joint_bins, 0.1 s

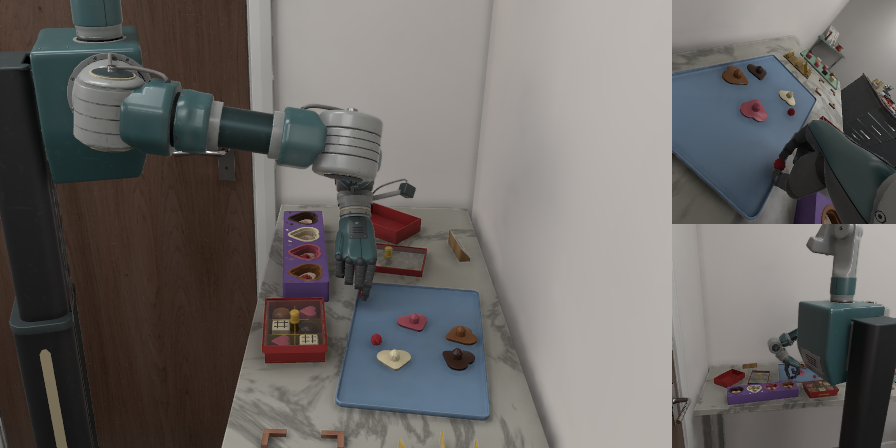R joints 82 16 -115 87 -99 100 -3, 477 -82 32, -1 -1 -100, -22 -98 1, 7, tips 15 31 124, 16 62 125, 6 44 72, -10 41 64, -21 40 58. Torso joints 811. Base. Camera 97 -1210 716, 25 87 -42, 96 -27 1

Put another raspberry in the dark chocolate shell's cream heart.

129 127 127 125 128 128 116 0 128 129 128 128 128 128 128 128 127 128 128 127 128 128 128 128 128 128 128
